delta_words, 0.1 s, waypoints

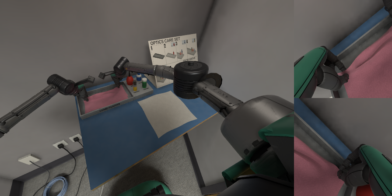R -172 465 557, 7 100 3, -60 2 80, 0, tips 16 43 123, 16 56 125, 7 45 63, -10 43 56, -22 42 51. L -328 464 433, 8 100 3, 40 0 -92, 0, tips 15 -40 123, 16 -55 124, 7 -45 63, -10 -43 56, -22 -42 51. Base. Head -23 40. Camera 493, 3 71 70, 100 -4 0

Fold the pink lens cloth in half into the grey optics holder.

R right 7 down 7 near 11 open 1t501511496i503487494m500500500r501500500l501499502 L right 5 down 7 near 9t501490496i501509497m500500500r500500500l500500500 B500500501 E501500
